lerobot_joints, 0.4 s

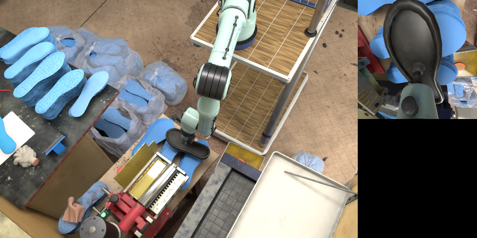R joints -17 78 -6 110 16 -22 -85, 711 -74 111, 28 -13 -95, -96 4 -29, 0. Camera 1135 333 1475, -34 -32 -88, -54 83 -10
{"j1.pos": -17.1, "j2.pos": 78.0, "j3.pos": -5.9, "j4.pos": 110.1, "j5.pos": 15.7, "j6.pos": -22.4, "j7.pos": -85.4, "grip.pos": 0}

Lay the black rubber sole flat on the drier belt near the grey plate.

{"j1.pos": -21.5, "j2.pos": 68.5, "j3.pos": -5.3, "j4.pos": 119.6, "j5.pos": 9.4, "j6.pos": -24.0, "j7.pos": -90.1, "grip.pos": 0}
